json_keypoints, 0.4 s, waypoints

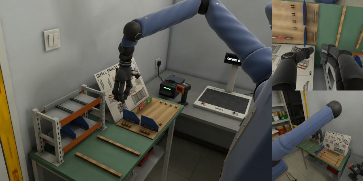R 739 -153 182, 1 4 -100, -1 100 4, 19, tips 0 -23 177, 15 19 178, -15 18 178. Base. Camera 150 787 769, 43 -79 -44, -86 -50 6
{"arm": {"points": [738.1, -157.1, 301.9, 739.3, -172.6, 181.2, 739.0, -133.1, 182.6], "thumb": [0.0, -23.3, 176.6], "index": [15.2, 18.9, 178.0], "middle": [-15.2, 18.4, 178.1]}, "base": [0.0, 0.0, 0.000]}

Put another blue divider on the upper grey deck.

{"arm": {"points": [727.8, -224.4, 237.4, 729.0, -232.0, 116.9, 728.7, -204.7, 118.3], "thumb": [0.0, -19.5, 176.3], "index": [15.2, 16.4, 178.7], "middle": [-15.2, 17.0, 177.7]}, "base": [0.1, 0.0, 0.000]}
